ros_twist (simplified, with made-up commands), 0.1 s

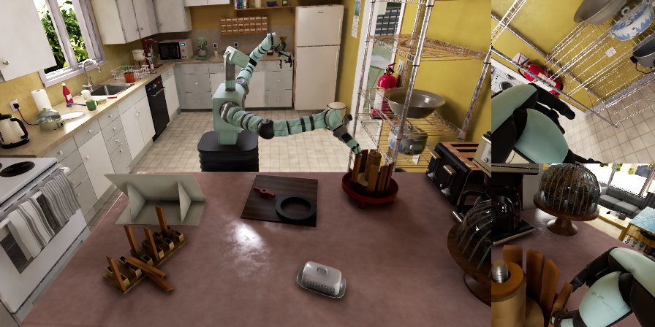R 645 -540 247, 49 13 -86, 25 -97 -1, 16, tips 12 20 104, 12 58 105, 5 37 53. L 359 350 458, 0 0 -100, -96 -29 0, 39, tips 13 -4 105, 13 -75 105, 5 -36 62. Base. Camera 266 -1716 879, -9 86 -50, 100 8 -5

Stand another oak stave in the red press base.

right_twist: {linear: {x: 0.006, y: 0.004, z: 0.001}, angular: {x: 0.00, y: 0.00, z: 0.00}}
right_gripper: {position: 0.001}
right_thumb: {thumb_x: 0.000, thumb_y: 0.000, thumb_z: 0.000}
right_index: {index_x: 0.000, index_y: 0.000, index_z: 0.000}
right_middle: {middle_x: 0.000, middle_y: 0.000, middle_z: 0.000}
left_twist: {linear: {x: -0.002, y: 0.005, z: -0.001}, angular: {x: 0.00, y: 0.00, z: 0.00}}
left_gripper: {position: 0.039}
left_thumb: {thumb_x: 0.000, thumb_y: 0.000, thumb_z: 0.000}
left_index: {index_x: 0.000, index_y: 0.000, index_z: 0.000}
left_middle: {middle_x: 0.000, middle_y: 0.000, middle_z: 0.000}
cmd_vel: {linear: {x: 0.000, y: 0.000}, angular: {z: 0.00}}
